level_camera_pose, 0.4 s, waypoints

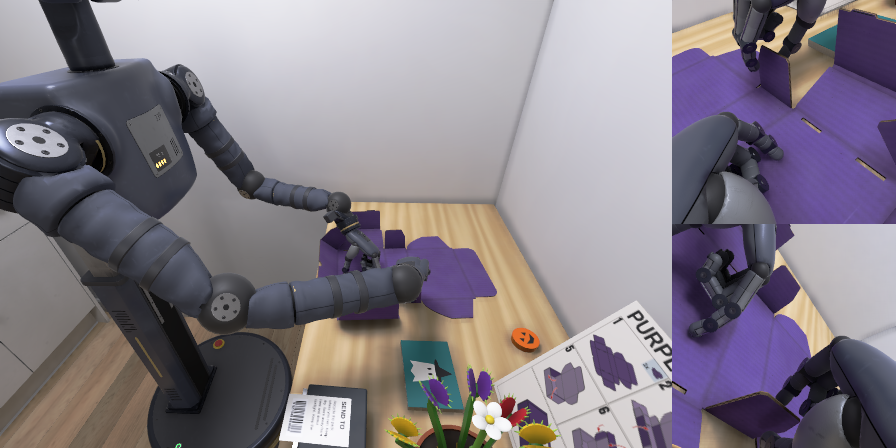R 165 601 563, 33 93 18, 10 -22 97, 13, tips 15 27 124, 16 67 125, 6 44 74, -10 40 66, -21 39 59. L 43 644 646, -18 88 -44, -92 0 39, 50, tips 18 -2 124, 15 -91 125, 7 -44 74, -9 -40 66, -21 -39 59. Base. Camera 660, -2 57 82, 100 4 0
R541650391533593518510478597013t500500500i500500500m500500500r500500500l500500500 L511661412482588456408500539050t500500500i500500500m500500500r500500500l500500500 B500500500

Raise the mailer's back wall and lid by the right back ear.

R542651391533593517510478597008t500501500i500498500r500500499l499500500 L510665411483588456408502538035t492488500i499500501r500500498
